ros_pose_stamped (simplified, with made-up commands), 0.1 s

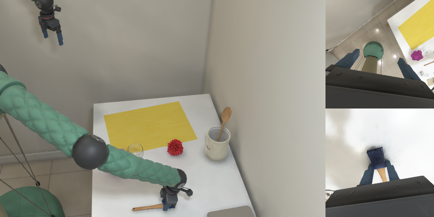R 371 -908 14, -18 18 -97, -71 -70 0, 35. L 541 -44 537, 0 0 -100, 0 -100 0, 110. Camera -341 -1418 1446, 59 44 -67, 60 -80 1
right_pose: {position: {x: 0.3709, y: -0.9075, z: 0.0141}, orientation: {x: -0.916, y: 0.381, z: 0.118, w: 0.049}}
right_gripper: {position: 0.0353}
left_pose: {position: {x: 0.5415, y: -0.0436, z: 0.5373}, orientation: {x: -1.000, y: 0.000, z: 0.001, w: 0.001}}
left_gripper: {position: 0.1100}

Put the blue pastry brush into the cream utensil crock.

right_pose: {position: {x: 0.3848, y: -0.9221, z: 0.0267}, orientation: {x: -0.916, y: 0.381, z: 0.117, w: 0.046}}
right_gripper: {position: 0.0253}
left_pose: {position: {x: 0.5415, y: -0.0437, z: 0.5373}, orientation: {x: -1.000, y: 0.000, z: 0.000, w: 0.000}}
